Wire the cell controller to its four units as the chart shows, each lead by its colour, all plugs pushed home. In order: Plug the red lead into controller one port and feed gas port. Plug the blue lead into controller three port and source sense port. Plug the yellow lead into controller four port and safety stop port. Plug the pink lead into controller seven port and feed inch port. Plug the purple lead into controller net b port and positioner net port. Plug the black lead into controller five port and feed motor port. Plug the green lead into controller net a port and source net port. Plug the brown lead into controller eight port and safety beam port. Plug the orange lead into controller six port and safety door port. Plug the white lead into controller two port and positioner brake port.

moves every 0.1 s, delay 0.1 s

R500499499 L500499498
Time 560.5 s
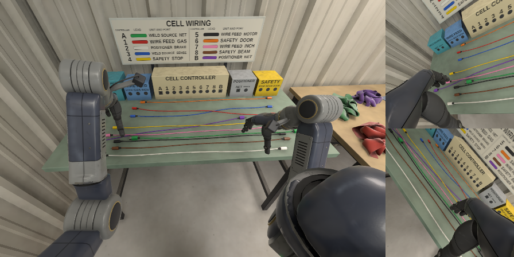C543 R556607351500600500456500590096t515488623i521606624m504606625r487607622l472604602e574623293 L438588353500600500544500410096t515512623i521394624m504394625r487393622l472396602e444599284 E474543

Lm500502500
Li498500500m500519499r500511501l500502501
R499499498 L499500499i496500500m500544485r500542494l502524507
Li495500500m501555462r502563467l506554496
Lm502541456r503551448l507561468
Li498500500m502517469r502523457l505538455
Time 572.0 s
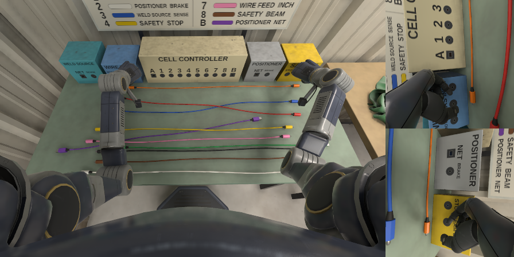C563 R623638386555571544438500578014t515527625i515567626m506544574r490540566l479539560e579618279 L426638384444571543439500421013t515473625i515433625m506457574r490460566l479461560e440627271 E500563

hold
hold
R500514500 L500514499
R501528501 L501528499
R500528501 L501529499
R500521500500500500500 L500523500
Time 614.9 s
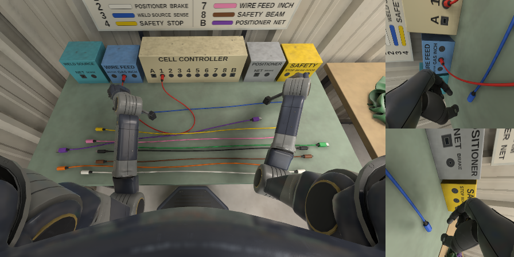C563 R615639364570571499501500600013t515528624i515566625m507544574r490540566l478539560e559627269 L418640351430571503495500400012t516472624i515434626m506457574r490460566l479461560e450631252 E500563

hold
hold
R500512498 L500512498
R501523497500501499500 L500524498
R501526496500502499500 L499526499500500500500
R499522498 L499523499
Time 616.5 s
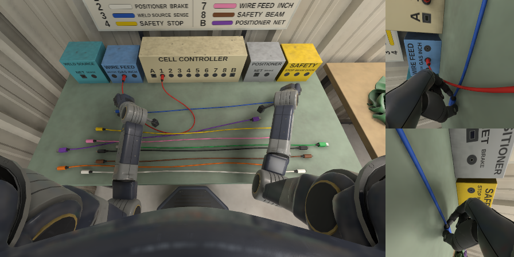C563 R615653364571570498503500600002t515536623i516561624m507544571r490540563l479539557e557629266 L418653351429570504495501400008t514470625i515436626m506457574r490460566l479461560e448631248 E500563

Rt501508498m500500497l500500498 Lt501495500i502510499
Ri501490497m500500497r500500497l500500498 Lt501495500i502512499
Rt501509497m500500497l500500498 Lt501497499i502510497
Ri502490497m500500497r500501497l500501498 Lt501490497i503516495m500500498r500500498l500500498
Lt502485495i504522493m500500497r500500497l501500497
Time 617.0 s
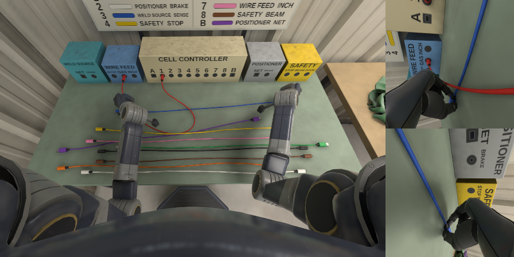C563 R615653364571570499503499600002t515536623i516561624m507544567r491540559l479540554e557629266 L418653352429571504495501400002t514465625i515439628m506457574r490460566l479461560e448631248 E500563

Rm500500497r499501498l500501498 Lt502484495i504522493m500500497
Lm500500497r500500497l501499497
Lm500500497r500500497
Rm500501499r500502499 Lm500500497l500500498
Lm500500497r500500497l500500498
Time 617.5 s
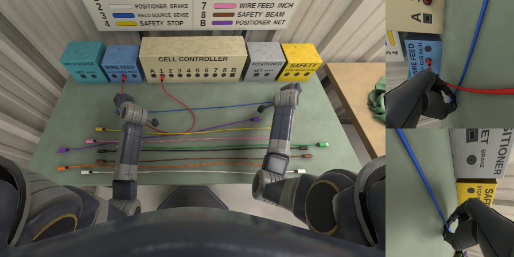C563 R615653364571570499503499600002t515536623i516561624m507544563r490541556l478541551e557629266 L418653352429570505495502400001t515464625i516440627m506457570r490460562l479460556e448631248 E500563

R499499498 L499503497
R498487498 L500491497m500500497r500499497l500499498
R496474496t501507498i501491497 L502477495
R495472482500499500500t501503499i500496499 L503473483499500500500m500500497l500499498
R496479465t501502500i500497500m499500501r500500501 L504479469498500500500t501488496i501517494m500499498r499499498
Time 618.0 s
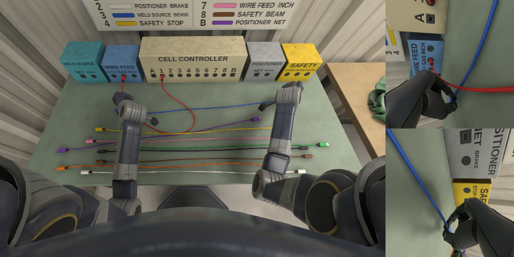C563 R614647363571570498503500600002t515536623i516561624m507545562r490543556l478541551e557629265 L419648350429571503495500400001t515464625i517441627m506457565r490459558l479460553e448631248 E500563

R497486454499499500500m499500502l500500501 L503486460497499500500t501490497i501515495l500499499
R498490451499499500500t501505499i501494499 L503490457496499500500t501488497i501516495m500499499r499499499
R498493449499499500500t500506498i501493498 L502494455495499500500t501485496i502517495r500499499
R498495447498498499500t500508498i501492497m500500499l500500499 L502496454494499500500t502483495i503518494e478492469
R498496446498498499500t500509497i501491497r500500499 L502496452494499500500t502482494i503520493e475489468
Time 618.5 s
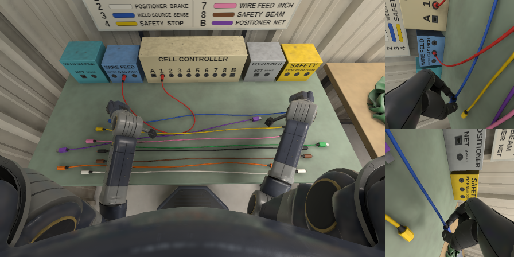C563 R612640339571570499500501600003t515535624i516561625m506545564r490543557l478542552e551631248 L420641330429571499496494400002t514466625i515441627m507455563r490458556l478458551e441630234 E500563

R496495445498498500500t501510497i502490497 L501495452495500500500t502483494r500499500e476486466
R489493447498496500500 L500494454494501500500i503519493
R480491453497492499500t501511496i502489496 L498491460494504501500
R467488470497488499500 L494487478494508501500
R456486489497484499500 L491485496494511502500
